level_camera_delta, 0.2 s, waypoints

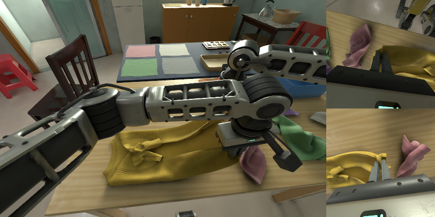R 196 348 317, 0 100 0, 100 0 9, 7. L 203 348 169, 18 98 1, -98 18 -9, 7. Base. Head -6 46. Camera 1234, 0 72 70, 100 0 0

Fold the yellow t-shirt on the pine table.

R512483501500500500498 L512483501501500497499 B500500500
